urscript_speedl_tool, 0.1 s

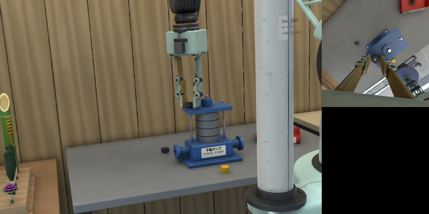R 81 310 1509, 0 100 0, 83 0 -55, 39. Camera 536, -1 21 98, 100 6 0

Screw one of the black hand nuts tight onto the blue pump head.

speedl(in_tool([0.000, 0.000, 0.000, 0.00, 0.00, -1.34]), a=5)
rq_move(199)
